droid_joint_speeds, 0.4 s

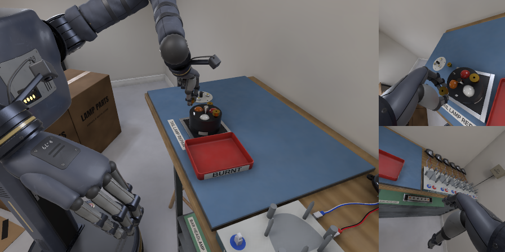R joints 69 70 -45 136 70 -95 58, 430 -263 207, 0 0 -100, 100 0 0, 96, tips 15 -12 123, 21 106 124, 4 106 125, -13 107 122, -28 104 102. L joints 119 29 -124 108 93 -99 153, 488 212 131, 0 -1 -100, -12 -99 1, 16, tips 15 -30 124, 24 -61 126, 6 -61 125, -10 -43 56, -22 -42 51. Torso joints 692. Base. Camera 595 -430 497, -14 79 -59, 98 18 1

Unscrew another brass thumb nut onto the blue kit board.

[-0.01, 0.01, 0.00, 0.00, 0.00, 0.01, 0.00, 0.00, 0.000, 0.000, 0.000, 0.000, 0.000, 0.000, 0.000, 0.000, 0.000, 0.000, 0.000, 0.000, 0.000, 0.000, 0.000, 0.28, 0.97, -0.18, 0.98, -1.12, 0.67, -1.63, 0.99, 0.000, 0.000, 0.000, 0.000, 0.000, 0.000, 0.000, 0.000, 0.000, 0.000, 0.000, 0.000, 0.000, 0.000, 0.000, 0.001, 0.000, 0.000, 0.000]
